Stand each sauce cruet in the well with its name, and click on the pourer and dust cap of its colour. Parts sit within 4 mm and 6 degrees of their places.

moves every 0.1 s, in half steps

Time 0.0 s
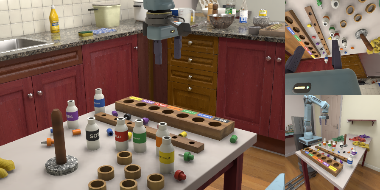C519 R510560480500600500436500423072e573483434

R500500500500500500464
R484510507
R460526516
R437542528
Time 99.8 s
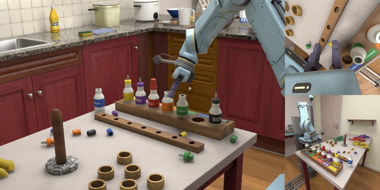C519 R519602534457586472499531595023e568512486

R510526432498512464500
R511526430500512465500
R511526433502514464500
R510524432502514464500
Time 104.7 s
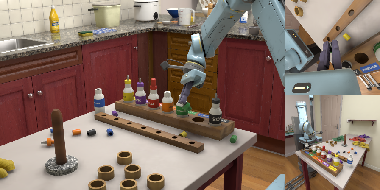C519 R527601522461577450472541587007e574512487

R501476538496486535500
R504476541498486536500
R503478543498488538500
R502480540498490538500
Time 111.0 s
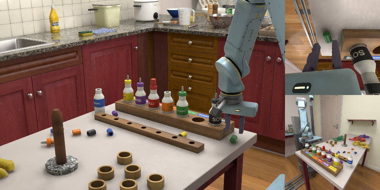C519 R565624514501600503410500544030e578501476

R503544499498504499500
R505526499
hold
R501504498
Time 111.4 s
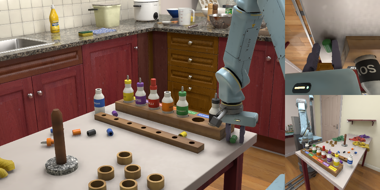C519 R565631514502600503411500545030e576505480

hold
R500500500500500500470
hold
hold
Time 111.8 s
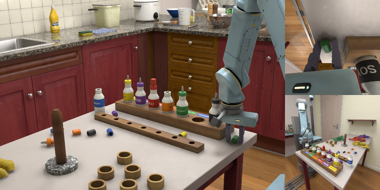C519 R565631514502600503411500545023e576505480

hold
hold
hold
hold
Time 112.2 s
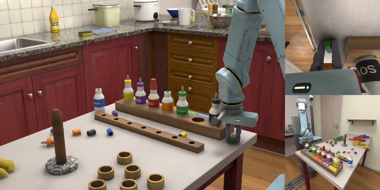C519 R565631514502600503411500545018e576505480

hold
R498470499493502508500
R497440498485506517500
R496422500480508523500
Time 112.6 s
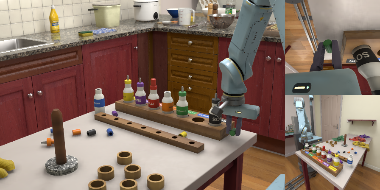C519 R565622513494600496412497548018e583502478

R489416503478508526500
R485418505475508527500e569486480
R484424507474510529500
R482436511472508528500
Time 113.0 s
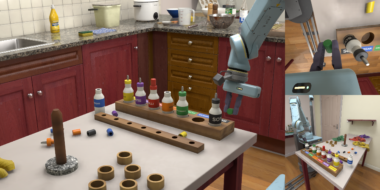C519 R562605515474594479417489555018e597498473

R480440514472508528500
R477444519472508528500
R473448523471508527500
R468456528472508525500
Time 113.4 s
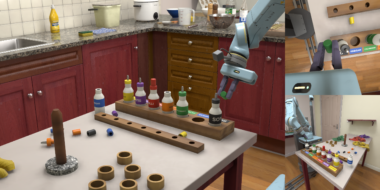C519 R556593519456582463423486562018e603501477

R463460532472508525500
R460470537472508525500
R459480543469506526500
R459490543470506524500
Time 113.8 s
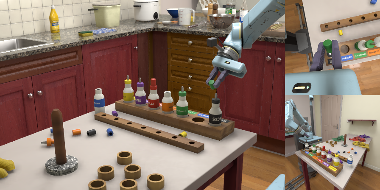C519 R548587527440562449429487569018e606511487

R457496542470506524500e510572562
R455500541470506524500
R459504543471504522500
R458504545471504522500
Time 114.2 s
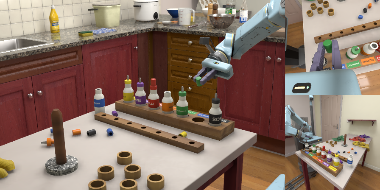C519 R539587536430539440433492574018e606527500

R460504544471504522500
R460504541470504524500
R459506543470502524500
R463510539473502519500
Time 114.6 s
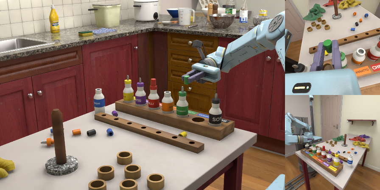C519 R530588546424512436435498576018e602546510

R473512531478502515500
R485508517488502509500
hold
hold
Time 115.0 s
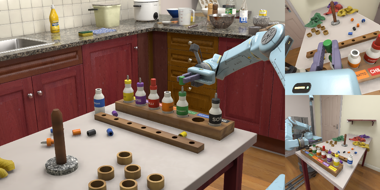C519 R528589549423503436436500577018e599556514

hold
R501506503
R502514504
R501526503
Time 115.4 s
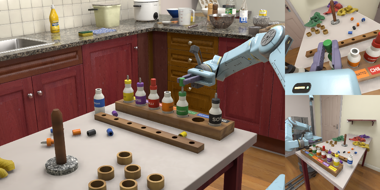C519 R528592550423503436436500577018e599557514

R500534500
R500540500
R500542500
R500532500
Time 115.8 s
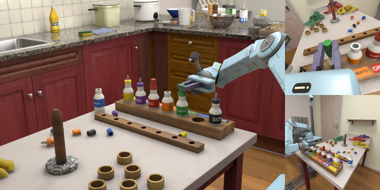C519 R528597549423501436436500577018e599562515

R500530500
R500516500
R500502500
R500500500
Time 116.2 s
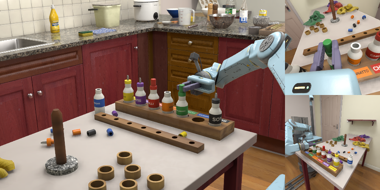C519 R528597549423502436436501577018e599562515

R502498501
hold
R502500501500500500500
hold
